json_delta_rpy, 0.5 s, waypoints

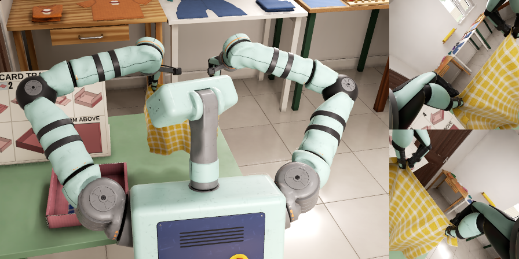R 545 -107 308, 17 3 -99, 96 21 17, 0, tips 13 33 106, 19 40 105, 2 38 105. L 544 73 309, 17 -1 -99, -98 8 -17, 0, tips 13 -32 105, 18 -41 105, 3 -39 106. Base. Camera -636 157 972, 81 -14 -57, -16 -99 3

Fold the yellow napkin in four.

{"right": {"position": {"x": 0.2, "y": -1.2, "z": 0.1}, "thumb": {"thumb_x": 1.2, "thumb_y": 16.0, "thumb_z": -5.6}, "index": {"index_x": -2.0, "index_y": -9.1, "index_z": -3.3}, "middle": {"middle_x": 1.5, "middle_y": -4.9, "middle_z": -2.8}}, "left": {"position": {"x": 1.0, "y": 2.1, "z": -0.6}, "rotation": {"roll": 0.2, "pitch": 0.0, "yaw": 0.0}, "thumb": {"thumb_x": 0.0, "thumb_y": -6.0, "thumb_z": -1.0}, "index": {"index_x": -0.3, "index_y": 1.9, "index_z": -0.8}, "middle": {"middle_x": 0.4, "middle_y": 2.7, "middle_z": -1.4}}}
